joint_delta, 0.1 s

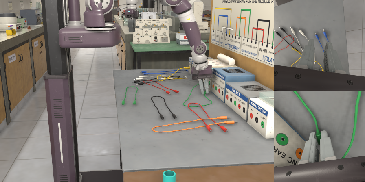R joints -12 69 21 65 15 12 -70, 554 -70 797, 22 10 -97, -91 39 -17, 11. L joints 60 19 24 102 6 46 -90, 241 470 1048, -1 -19 -98, 42 89 -17, 24. Torso joints 799. Base. Camera 93 -1497 1217, 8 96 -28, 100 -9 -1

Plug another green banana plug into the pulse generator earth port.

R503494505499517508482489 B500500500
